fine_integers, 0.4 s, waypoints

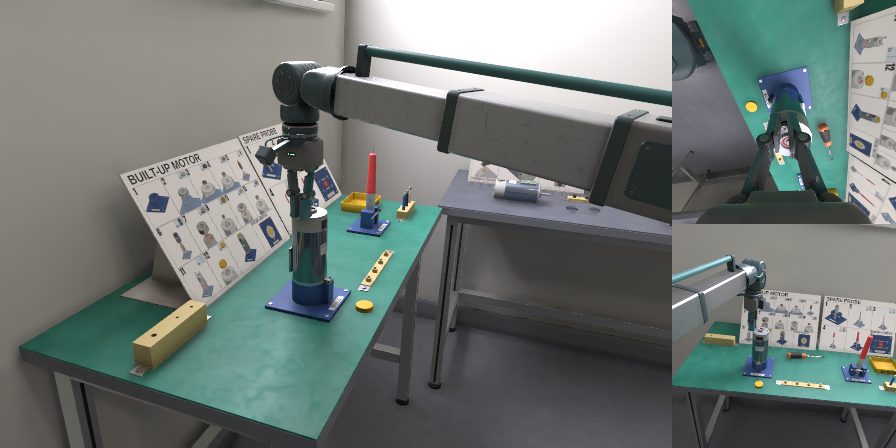R 807 -271 211, 0 0 -100, 98 -19 0, 8. Base. Camera 452 498 500, 33 -88 -35, -93 -35 2
80698,-27079,21086,24200,20027,-86,839,0,0,0

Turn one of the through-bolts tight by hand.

81043,-27113,21083,26625,16620,8,1251,3,1,2
